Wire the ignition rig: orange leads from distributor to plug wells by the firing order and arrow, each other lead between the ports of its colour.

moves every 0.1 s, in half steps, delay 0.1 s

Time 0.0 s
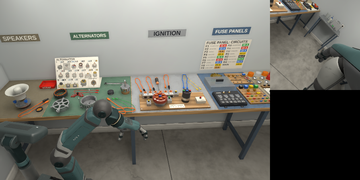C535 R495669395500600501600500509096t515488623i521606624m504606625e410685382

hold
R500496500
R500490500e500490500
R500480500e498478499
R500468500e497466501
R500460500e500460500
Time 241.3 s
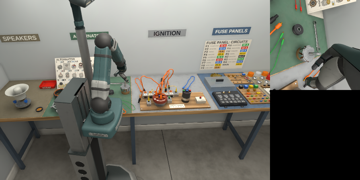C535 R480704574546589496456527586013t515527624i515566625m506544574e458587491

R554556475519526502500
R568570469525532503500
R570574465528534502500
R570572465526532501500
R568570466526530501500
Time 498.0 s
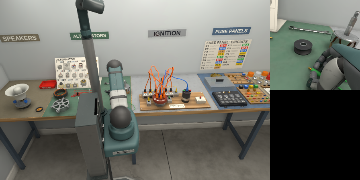C535 R447756579455587521541500591000t518536607i519557608m506543573e467633502

Rt502514490i503486490m500500497
Rt502516491i503486491m500500497
Rt502517491i502484490m500500497
Ri503484490m500500497
Rm500500497
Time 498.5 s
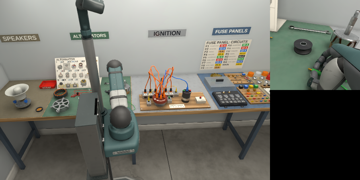C535 R447756579455587521542500591000t517537605i519556607m506543569e467633503

R498504499i503483489m500500497
hold
Rm500500497
hold
hold
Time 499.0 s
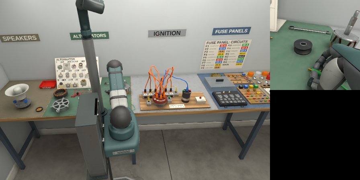C535 R447756579455587521542500591000t517537605i519556608m507543565e467633503

Rm500501499
hold
hold
hold
hold
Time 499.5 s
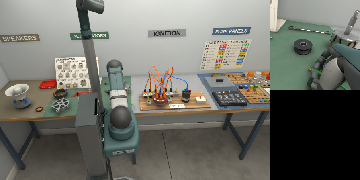C535 R447756579455587521542500591000t517537605i519556608m507544563e467633503

hold
hold
hold
R498492499
R501478498502502501500
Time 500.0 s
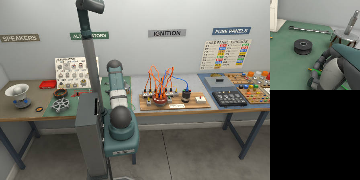C535 R447756579455587521542500591000t517537605i519556608m507544563e467633503

R505454494508506506500t503514492i503485489m500501499
R512434488516510512500t502510495i502488492
R516422485523514518500t502506497i502492494
R516418485525516521500t502508496i501490493
R517416484525514521500t502510495i500489492
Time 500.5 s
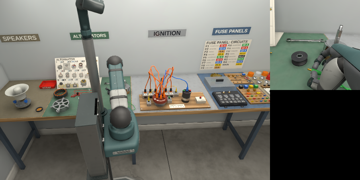C535 R449742578450580533548494587000t518536606i521556608m507545562e469623498

R518416482527514522500t502512493i501487491
R520412481530514526500t502514492i503486490
R523408480533514527500t503516491i503485489
R529404476537514529500t503517490i503484488
R531400473541512531500t503518490i503483488
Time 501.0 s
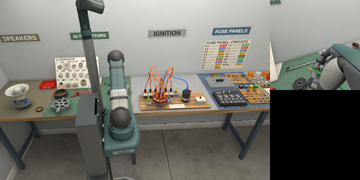C535 R454717574441554559562484577000t518536606i519555608m507545562e472612492

R534396472543510530500
R534392470545508531500
R532390471542506527500
R530390475540504524500
R524388478536502517500
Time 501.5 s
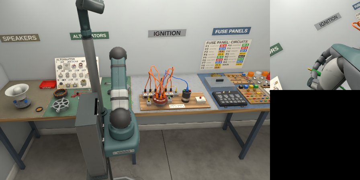C535 R463686567438511578574476563000t518537606i519556608m507545562e476605486

R519388480532502511500
R516388481529502505500
R515388483526502501500
R515390483524502501500
R516392481524504501500t503513493i503485490
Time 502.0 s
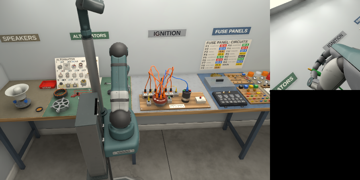C535 R469654561440483578578466553000t518537606i519556608m507545562e479594473

R522398477522504500500t502511495i502487492
R528406474520506501500t502507497i502491494
R536416471518508500500
R540426468516510499500t502508496
R542436467513510500500
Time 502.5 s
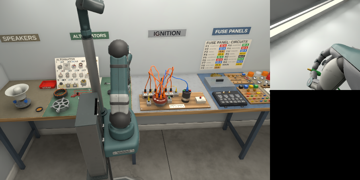C535 R475627554444468576580457541000t518536607i521555608m507545562e481584456

R544442468513510500500
R545446466513510500500
R544448468512512499500
R544448468510512498500
R545448466512512499500
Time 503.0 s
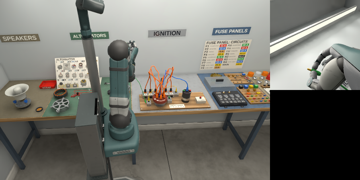C535 R487610546451459577583452528000t518536607i521555608m507545562e482580443

R545448466512512499500
R543452470510512498500
R527470480
hold
R504500500502500501500
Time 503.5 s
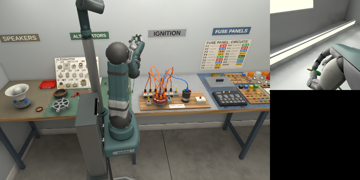C535 R497598538458454578584449516000t518536607i521555608m507545562e482578432

hold
hold
hold
hold
hold
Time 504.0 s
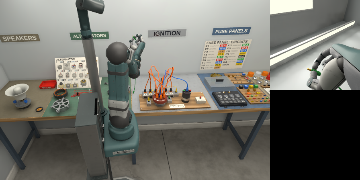C535 R498597538458453577585449515000t518536607i521555608m507545562e482578433

hold
hold
hold
hold
hold
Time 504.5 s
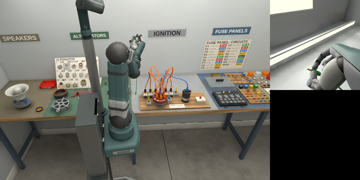C535 R498598538458453577585449515000t518536607i521555608m507545562e482578433

Rt503508496i500491494
hold
hold
hold
hold
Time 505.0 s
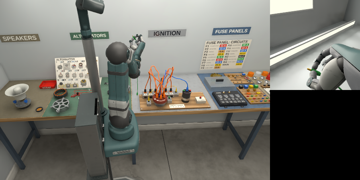C535 R498598538458453577585449515000t519536607i521555608m507545562e482578433

hold
hold
hold
hold
hold
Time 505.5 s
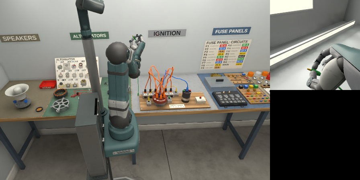C535 R498598538458453577585449515000t519536607i521555608m507545562e482578433

hold
hold
hold
hold
hold
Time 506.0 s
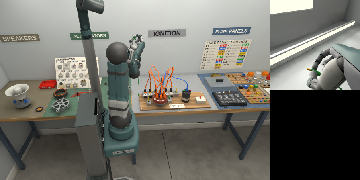C535 R498598538458453577585449515000t519536607i521555608m507545562e482578433

hold
hold
hold
B502500496
B508500485
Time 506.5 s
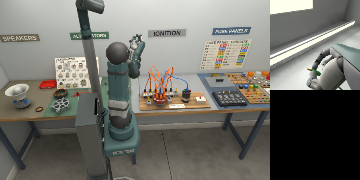C535 R498598538458453577585449515000t519536607i521555608m507545562e482578433

B516500469
R507500499 B524499455
B530498443
R503500499 B534498436
B537498432
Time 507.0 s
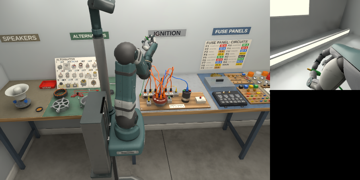C535 R523598533468453582586449504000t519536607i521555608m507545562e493578431

R501498498 B538498430
B536498432
B533498437
B529498446
B523499458
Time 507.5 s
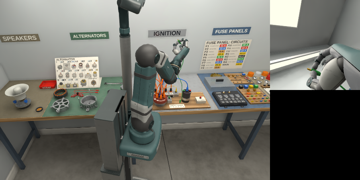C535 R570597515491453588584449482000t519536607i521555608m507545562e514578424

B516499473
R495500502 B508500486
R495500502 B507500499
B517500508
B533500515
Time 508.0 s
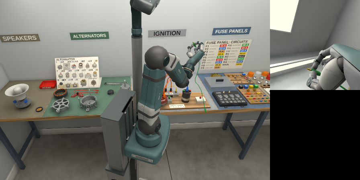C535 R585597505498453588582449474000t519536607i521555608m507545562e522578419

B546500519
B553501522
R498500504 B554501524
B550501521
B540500516
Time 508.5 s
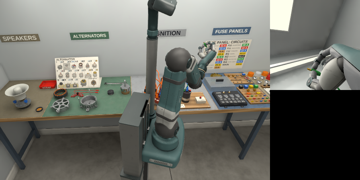C535 R602597504492453588584449480000t519536607i521555608m507545562e545578414

R498498499 B527500511
R494498499
hold
hold
hold
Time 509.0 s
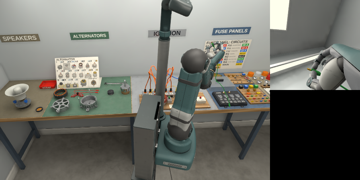C535 R611597503489453588584449483000t519536607i521555608m507545562e557578411

hold
hold
hold
hold
hold
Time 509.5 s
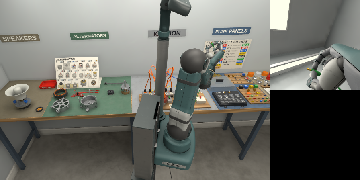C535 R611597503489453588584449483000t519536607i521555608m507545562e557578411

hold
hold
hold
R502536514486516489500
R503572530469530476500
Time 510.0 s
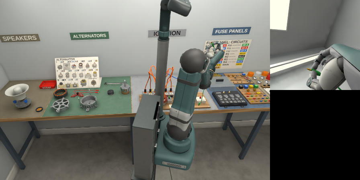C535 R611597503489453588584449483000t519536607i521555608m507545562e557578411

R501586538463534471500
R501586540464532469500
R496586536462530468500
R494586535460530467500
R490584535460528467500
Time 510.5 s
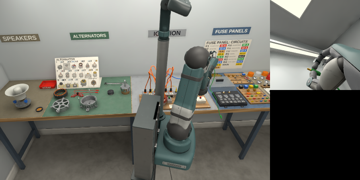C535 R612621513509484598561423482000t519536607i521555608m507545562e564581423

R488584534458524467500
R486586533459522465500t503510495i499490493
R486584533458520462500
R485582535457518464500t503509495i500491494
R486578533457516464500t503511494
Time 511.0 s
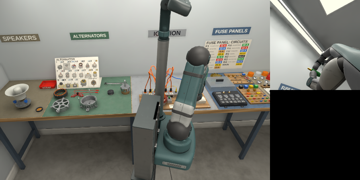C535 R610646522532514594529404504000t519536607i519555608m507545562e570586436

R487574531457514461500t503512493i502489493
R487572531456512463500t503514492i503487491
R486568533456510463500t503516491i502485490
R489566532455508460500t503517490i502483488
R489568532457504461500t503518489
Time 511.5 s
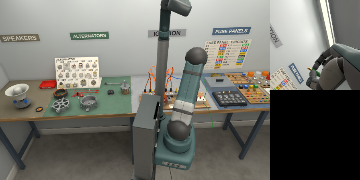C535 R608667530552534578497409541000t519536607i519555608m507545562e571592446

R489568532457502461500i504484488
R489568537457500461500
R490568539457498461500
R490568539460496463500
R492566540464494465500
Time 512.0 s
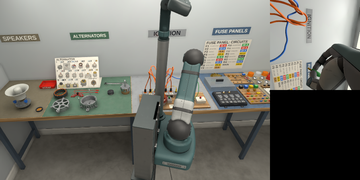C535 R606686539568539562468440573000t519536607i519555608m507545562e571598455

R493562541465492467500
R492560540466492470500
R492558540469490472500
R492554540473490474500
R492544540480490481500
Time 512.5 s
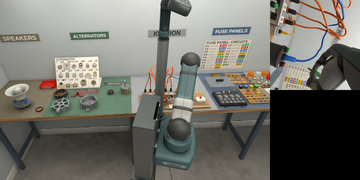C535 R605704550576535555449479584000t519536607i519555608m507545562e571607465

R490534539489492490500
R492524536495496496500
R491516533498496499500t503517490i504485489
R491514533t502512493i502488492
R491512529500498500500t502508496i502492495
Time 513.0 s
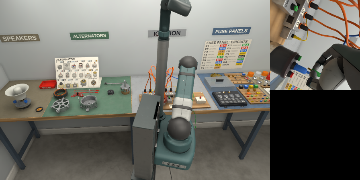C535 R603713561576533556443493582000t519536607i519555608m507545562e570614471

R494510517500498500500
Ri500491494
hold
hold
hold
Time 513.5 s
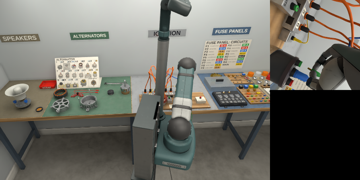C535 R602715565575533557442493581000t519536607i519555608m507545562e570617473

hold
hold
hold
hold
hold
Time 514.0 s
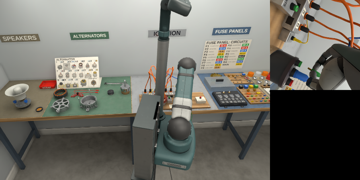C535 R602715565575533557442493581000t519536607i519555608m507545562e570617473

hold
hold
hold
hold
hold
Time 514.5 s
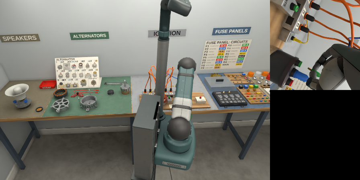C535 R602715565575533557442493581000t519536607i519555608m507545562e570617473

hold
hold
hold
hold
Rt501508496i502492494
